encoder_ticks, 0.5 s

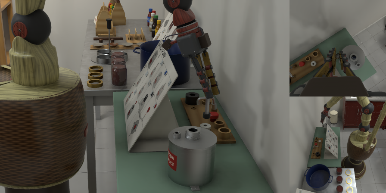R joints 19 5 27 103 -3 21 7, 606 -203 1044, 37 -15 -92, -40 -92 -1, 11. Torso joints 242. Camera 462 -1364 1510, -4 92 -39, 100 4 1
2265,2104,2360,3216,2018,2291,2124,11,242

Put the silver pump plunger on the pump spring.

2358,2085,2361,3233,2071,2291,2013,7,242
